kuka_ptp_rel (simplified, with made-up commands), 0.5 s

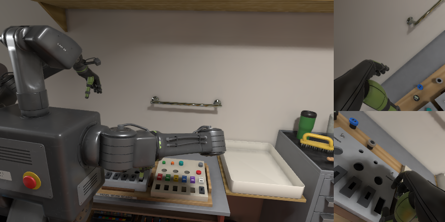R joints 78 50 -110 126 27 -66 88, 417 -153 75, 0 0 -100, 99 12 0, 30, tips 17 16 107, 16 77 107, 6 44 74, -10 40 66, -21 39 60. L joints 103 36 -69 97 71 -98 56, 528 149 427, 0 0 -100, -100 0 0, 96, tips 15 12 123, 21 -106 124, 4 -106 125, -13 -107 122, -28 -104 102. Torso joints 463. Base. Camera -393 -434 681, 93 20 -31, 22 -98 3

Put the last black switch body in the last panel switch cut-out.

R: PTP_REL {A1 3.63, A2 22.43, A3 -3.70, A4 -1.90, A5 3.96, A6 18.93, A7 -16.89}
R: GRIP(28.1)
R: SET_thumb({thumb_x -0.1, thumb_y 1.0, thumb_z 0.2})
L: PTP_REL {A1 -0.07, A2 -0.02, A3 -0.05, A4 -0.18, A5 -0.05, A6 0.12, A7 -0.14}
SET_base({forward -0.3, left -0.1, turn_left -0.02})
